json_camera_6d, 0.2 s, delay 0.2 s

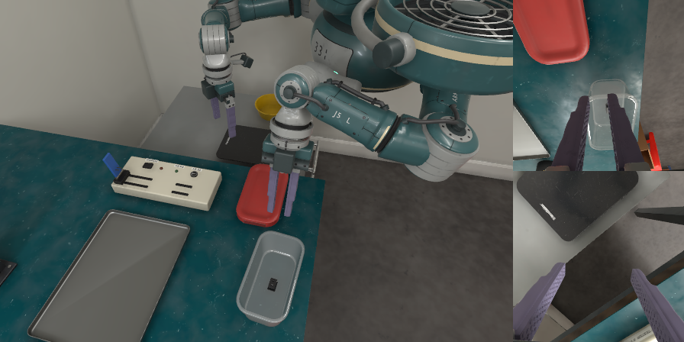R -86 -128 855, 2 67 74, 52 63 -58, 80. L 44 68 603, -8 86 51, 96 20 -20, 21. Camera 600, -2 -67 -74
{"right": {"position": [-0.086, -0.128, 0.855], "rotation": [0.856, -0.394, 0.334, 0.516, 0.631, -0.579], "gripper": 0.080}, "left": {"position": [0.044, 0.068, 0.603], "rotation": [0.273, -0.472, 0.838, 0.959, 0.204, -0.197], "gripper": 0.021}}

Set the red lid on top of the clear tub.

{"right": {"position": [-0.086, -0.128, 0.854], "rotation": [0.856, -0.393, 0.335, 0.516, 0.631, -0.579], "gripper": 0.080}, "left": {"position": [0.057, 0.021, 0.682], "rotation": [0.242, -0.583, 0.776, 0.970, 0.174, -0.172], "gripper": 0.021}}
